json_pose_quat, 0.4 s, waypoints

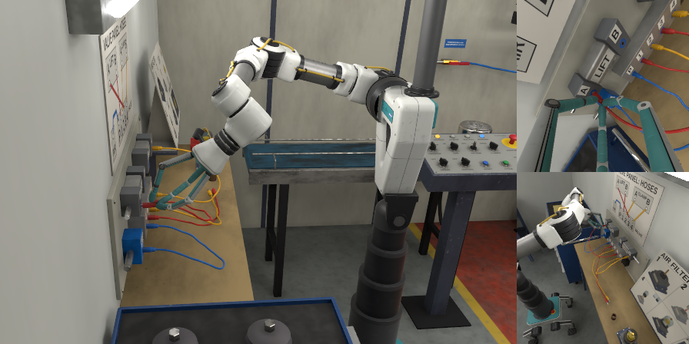R 633 243 1105, 72 10 -69, -69 -9 -72, 7, tips 0 -18 199, 6 3 197, -6 2 197. Base. Camera 427 1265 1656, -2 -91 -41, -100 0 4
{"arm": {"position": [0.633, 0.243, 1.105], "rotation": [0.296, -0.692, 0.606, -0.258], "gripper": 0.007, "thumb": [0.000, -0.018, 0.199], "index": [0.006, 0.003, 0.197], "middle": [-0.006, 0.002, 0.197]}, "base": [0.000, 0.000, 0.000]}

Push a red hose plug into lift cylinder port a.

{"arm": {"position": [0.652, 0.242, 1.107], "rotation": [0.297, -0.690, 0.607, -0.261], "gripper": 0.013, "index": [-0.009, -0.005, 0.191], "middle": [0.009, -0.005, 0.191]}}
